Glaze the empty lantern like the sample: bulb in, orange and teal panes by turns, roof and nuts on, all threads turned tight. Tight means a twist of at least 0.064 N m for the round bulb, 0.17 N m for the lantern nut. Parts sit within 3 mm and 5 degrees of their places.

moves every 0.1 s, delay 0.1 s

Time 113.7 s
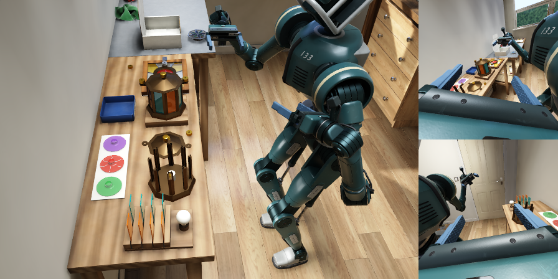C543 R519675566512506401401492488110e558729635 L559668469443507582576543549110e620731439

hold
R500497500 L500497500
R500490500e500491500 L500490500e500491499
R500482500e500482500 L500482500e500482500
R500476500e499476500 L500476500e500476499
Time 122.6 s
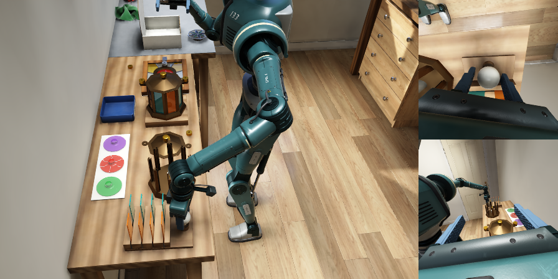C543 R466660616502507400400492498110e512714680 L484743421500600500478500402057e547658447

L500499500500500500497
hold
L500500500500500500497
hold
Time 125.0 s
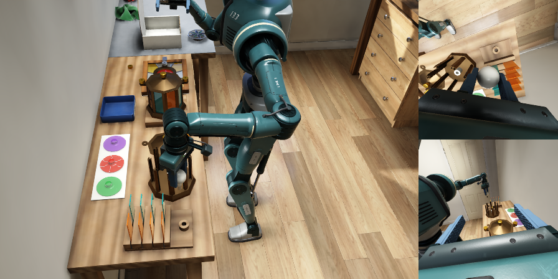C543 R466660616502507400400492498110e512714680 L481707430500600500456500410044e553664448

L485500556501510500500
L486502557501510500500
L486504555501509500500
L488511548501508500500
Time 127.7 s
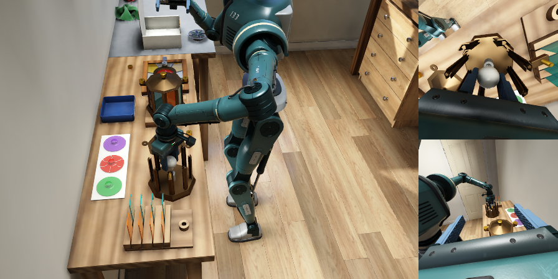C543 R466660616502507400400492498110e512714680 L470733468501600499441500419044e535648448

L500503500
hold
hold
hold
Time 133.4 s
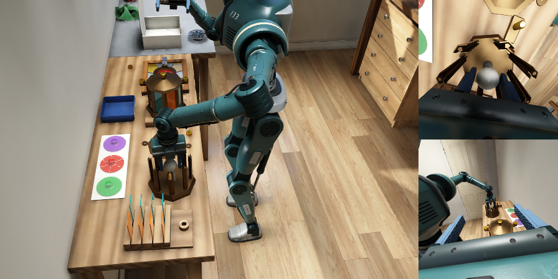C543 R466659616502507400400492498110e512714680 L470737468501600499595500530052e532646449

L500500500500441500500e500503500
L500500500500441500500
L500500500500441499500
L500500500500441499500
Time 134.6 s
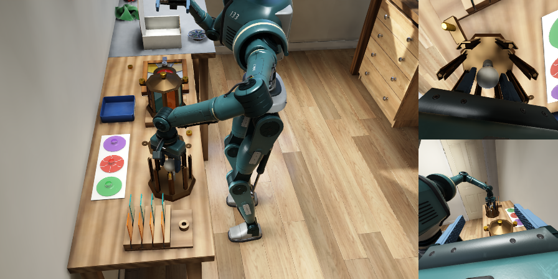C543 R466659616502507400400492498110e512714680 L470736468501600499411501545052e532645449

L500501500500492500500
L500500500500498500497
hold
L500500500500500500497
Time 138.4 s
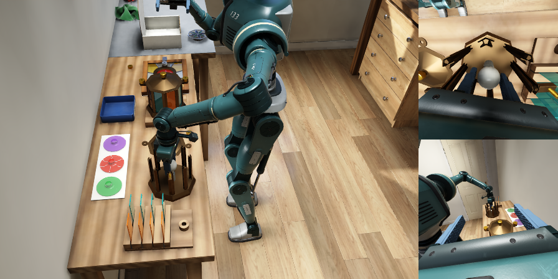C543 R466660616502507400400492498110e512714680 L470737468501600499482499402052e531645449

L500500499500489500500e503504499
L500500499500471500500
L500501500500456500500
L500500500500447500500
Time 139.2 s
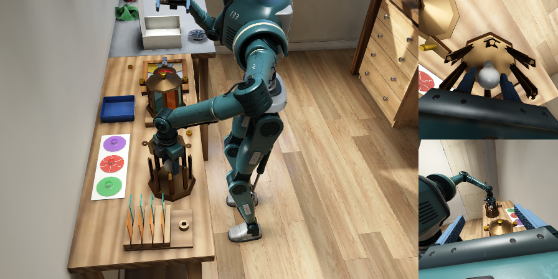C543 R466660616502507400400492498110e512714680 L470737468500600499572499431052e531645449

L500500500500441500500e503502499
L500500500500441500500
L501500500500441500500
L500500500500441500500
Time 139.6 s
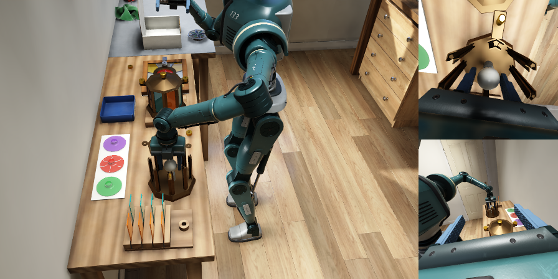C543 R466659616502507400400492498110e512714680 L470737468501600499600499509052e531646449

L500500500500441500500
L500500500500442499500e499503500
L499500500500442499500
L500500500500441500500
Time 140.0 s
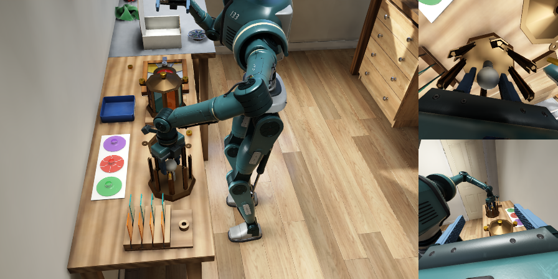C543 R466660616502507400400492498110e512714680 L470737468501600499559500581052e531645449

L500500500500441500500
L500500500500441500500
L500500500500441499500
L500500500500441499500e500500500
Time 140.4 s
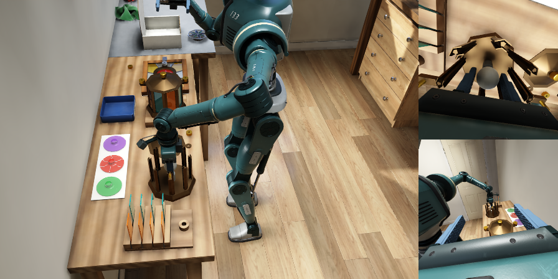C543 R466660616502507400400492498110e512714680 L470737468501600499478501598052e532645449

L500500500500446499500
L500500500499455500500
L500500500499466500500
L500500500500478500500e502504499
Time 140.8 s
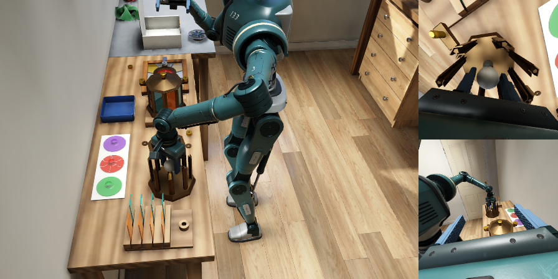C543 R466659616502507400400492498110e512714680 L470737468501600499417501555052e531645449

L500500500500488500497
hold
L500500500500499500497
L500500500500500500497
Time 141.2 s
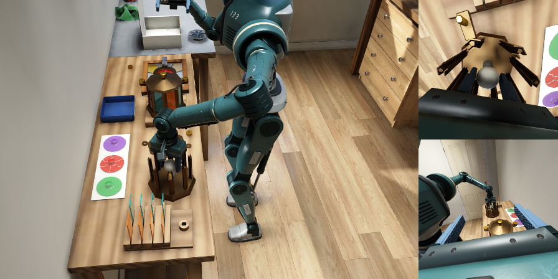C543 R466659616502507400400492498110e512714680 L470737468500600499407501536049e532646449

hold
L500500500500500500497
hold
L499500500500500500497
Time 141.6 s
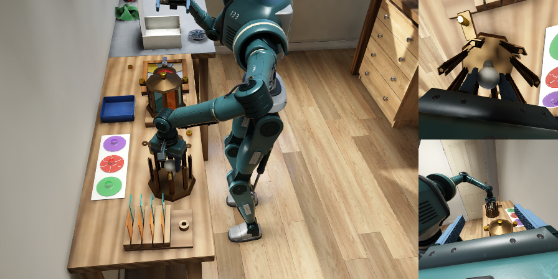C543 R466660616502507400400492498110e512714680 L470737468501600499407501536044e532646449

hold
L499500500500500500497
L499500500500511500500
L499500500500529500497
L499500500500545500500
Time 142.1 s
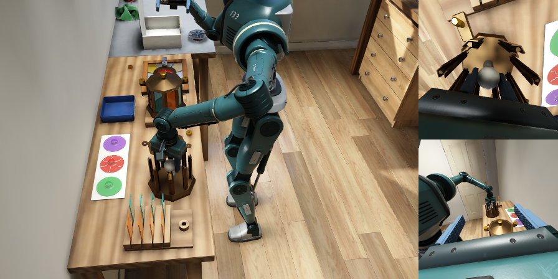C543 R466659616502507400400492498110e512714680 L470737468501600499409501541044e532646449

L499500500500555500500
L499500500500560500500
L499500500501561501500e500503500
L499500500501561501500
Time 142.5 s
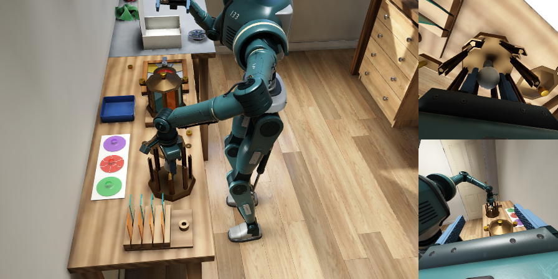C543 R466659616502507400400492498110e512714680 L470737468501600499459502591044e531645449

L499500500500561501500
L499500501500560501500
L499500501501560500500
L499500501501560500500e499501500
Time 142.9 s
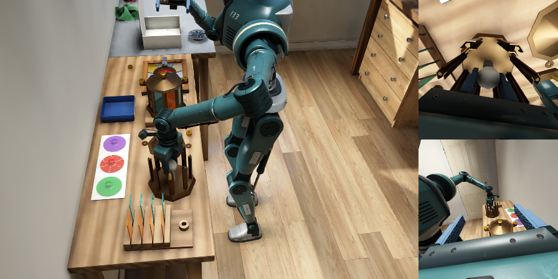C543 R466659616502507400400492498110e512714680 L470737468501600499553501585044e531645449

L499500501500560501500
L499500501501560501500
L499500501501560501500
L499500501500561501500
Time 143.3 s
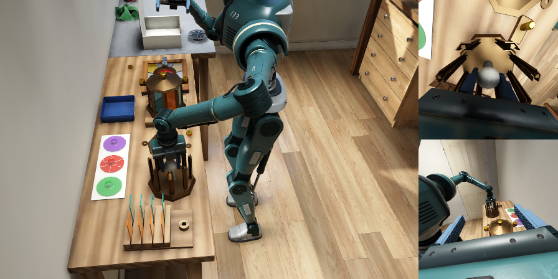C543 R466659616502507400400492498110e512714680 L470737468501600499597499525044e531645449

L499500501500561501500e500502500
L499500501500560501500
L499500501501560501500
L500500501501560501500
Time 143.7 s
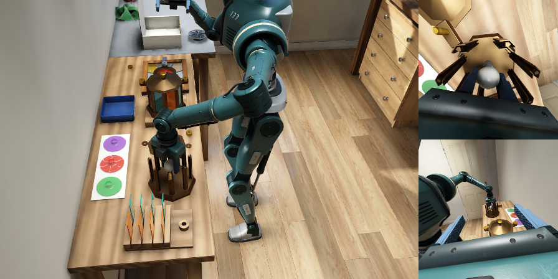C543 R466660616502507400400492498110e512714680 L470737468501600499575498434044e531645449

L500500501501560501500e500502500
L500500501500555501500
L500500501500546500500
L500500501501531500500
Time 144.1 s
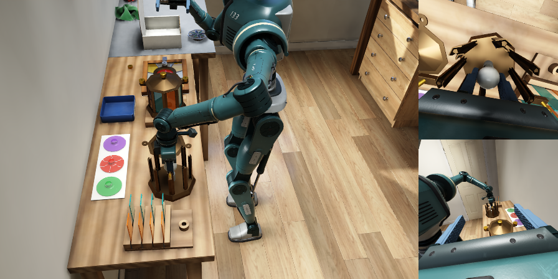C543 R466659616502507400400492498110e512714680 L470737468501600498503498400044e531645449

L500500500501515500500
hold
hold
L500500500500499500508
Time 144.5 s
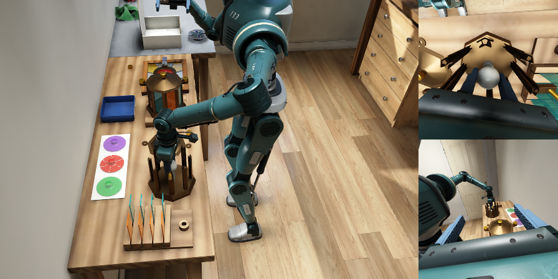C543 R466660616502507400400492498110e512714680 L470737468501600499482499402044e531645449

hold
hold
hold
L500500500500497500500
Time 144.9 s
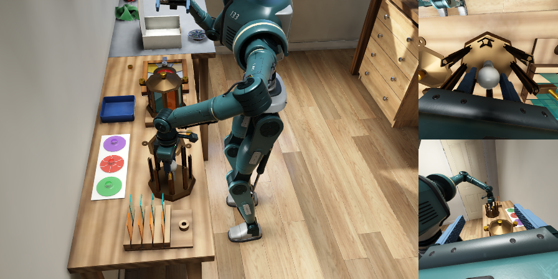C543 R466660616502507400400492498110e512714680 L470737468501600499483499401052e531645449

L500500500500481500500e503502499
L500500500500464500500
L500500500500450500500
L500500500500444500500
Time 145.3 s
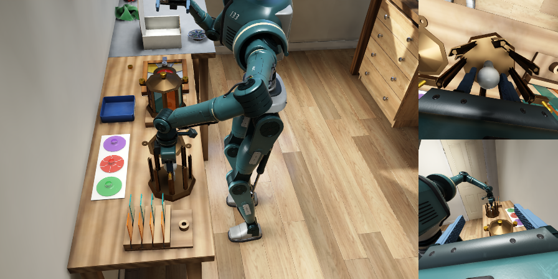C543 R466660616502506400400492498110e512714680 L470737468501600499518499402052e531645449

L500500501500442499500e499502500
L500500500500441499500
L500500500500441500500
L500500500500441500500
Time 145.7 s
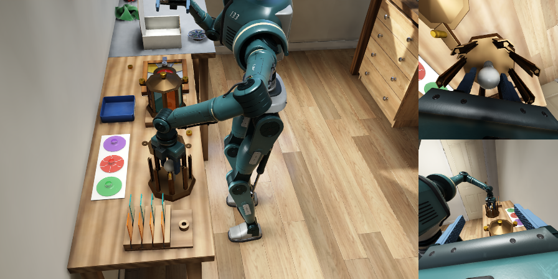C543 R466660616502507400400492498110e512714680 L470737468501600499579498439052e531646449

L500500500500441500500
L500500500500441500500e500501500
L500500500500441500500
L500500500500441499500
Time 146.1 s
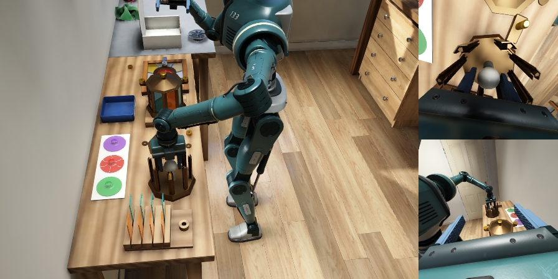C543 R466659616502507400400492498110e512714680 L470737468501600499595500530052e531645449

L500500500500441499500e499502500
L500500500500441500500
L500501500500441500500
L500500500500441500500
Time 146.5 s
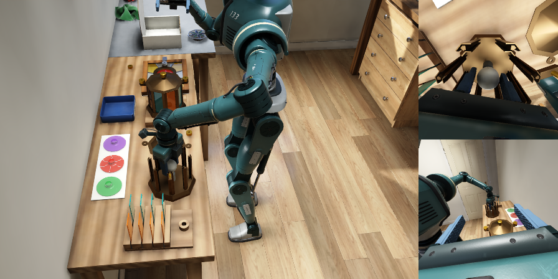C543 R466660616502507400400492498110e512714680 L470737468501600499541500591052e531646449

L500500500500441499500
L500500500500441499500
L500500500499441499500
L500500500499443500500
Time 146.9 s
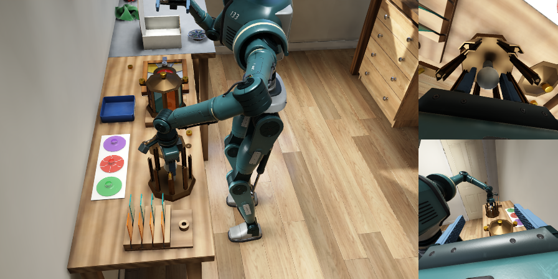C543 R466660616502507400400492498110e512714680 L470737468501600500458501591052e531645449

L500500500500451500500
L500500500500460500500
L500500500500472500500
L500500500500483500497
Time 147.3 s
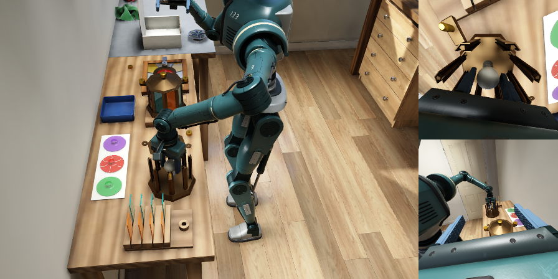C543 R466660616502507400400492498110e512714680 L470737468501600499414501550052e531644450

L500500500500492500500
L500500500500498500497
hold
L500500500500500500497
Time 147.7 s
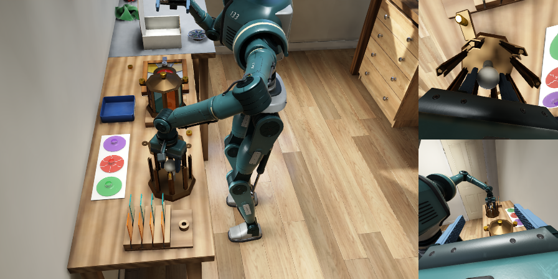C543 R466660616502507400400492498110e512714680 L470737468500600499407501536046e531644450

hold
L499500500500500500497
hold
L499500500500503500500
L499500500500519500500
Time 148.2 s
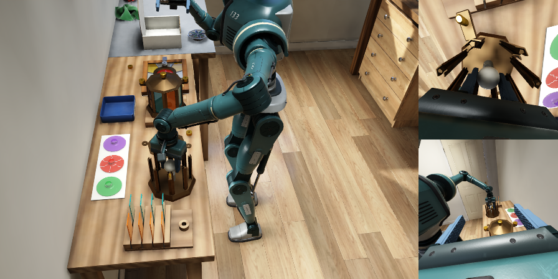C543 R466659616502507400400492498110e512714680 L470737468501600499407501536043e530644450

L499500500500538500500
L499500500500552500500
L499500500500558501500
L499500500500560501500
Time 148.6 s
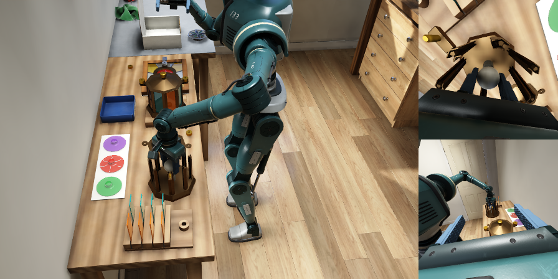C543 R466659616502507400400492498110e512714680 L470737468501600499433501574043e530643450

L499500500500561501500e500502500
L499500500500561500500
L499500500501561500500
L499500500501560501500
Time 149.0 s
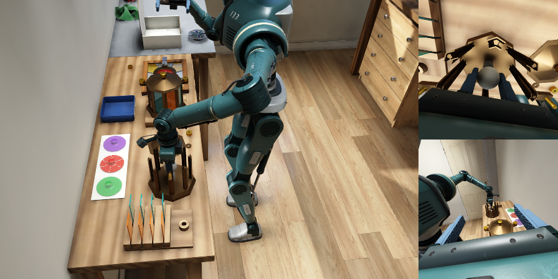C543 R466660616502507400400492498110e512714680 L470738468501600499512501599043e530643450

L499500501501560501500e502503499
L499500501500561501500
L499500501500561501500
L499500501500560501500
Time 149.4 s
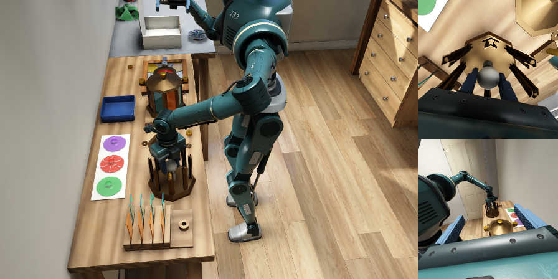C543 R466659616502507400400492498110e512714680 L470738468501600499584500555043e530644450

L499500501500560501500
L499500501500560501500e500501500
L499500501500560501500
L499500501501560501500
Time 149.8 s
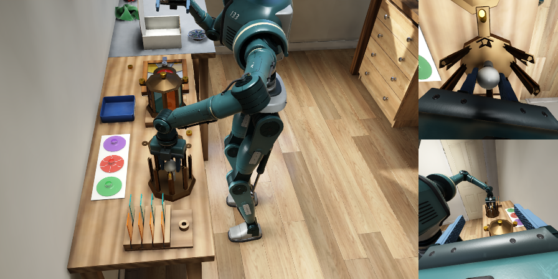C543 R466660616502507400400492498110e512714680 L470738468501600499596499472043e530643450

L500500501501561501500e503503499
L500500501500561501500
L500500501500559501500
L500500500501551500500
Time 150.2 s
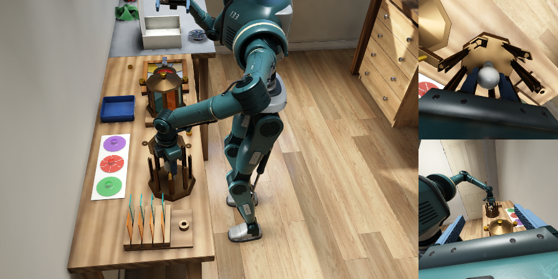C543 R466660616502507400400492498110e512714680 L470738468501600499550499413044e530644450

L499500500501540500500
L499500500500523500500
L500500500500510500500
hold
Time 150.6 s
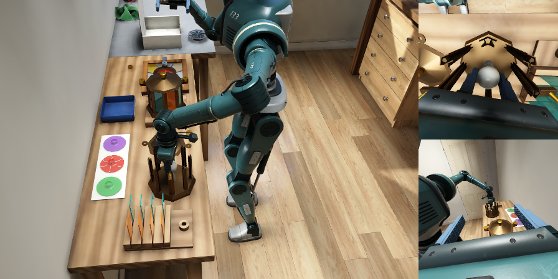C543 R466660616502507400400492498110e512714680 L469738468501600499485499401044e530643450

hold
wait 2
L500500500500500500511
hold
hold
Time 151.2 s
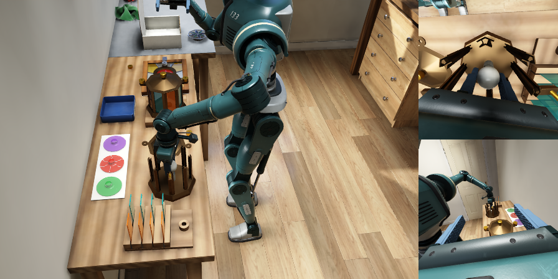C543 R466660616502507400400492498110e512714680 L469738468501600499483499401048e530643450

hold
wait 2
L500494500500487500500e507503498
L500487500499472500500e509503498
L500482500499460500500e510503498
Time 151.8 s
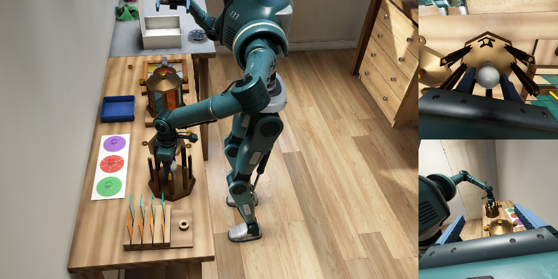C543 R466660616502507400400492498110e512714680 L469737468501600499490499401054e531644450

L500479499500453500500
L500477499500448500500
L501477500500447499500
L500478500500448499500
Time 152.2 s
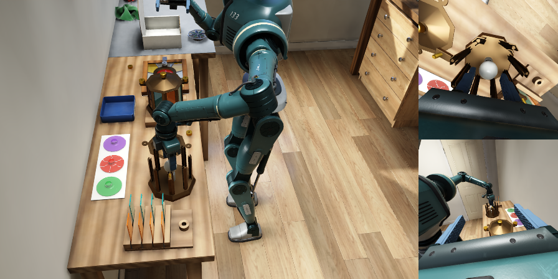C543 R466659616502507400400492498110e512714680 L469729468500600499552499415054e536645449

L500479499500448500497
L500481495499448500500e507506499
L500485492499448500497
L499490487497448501500
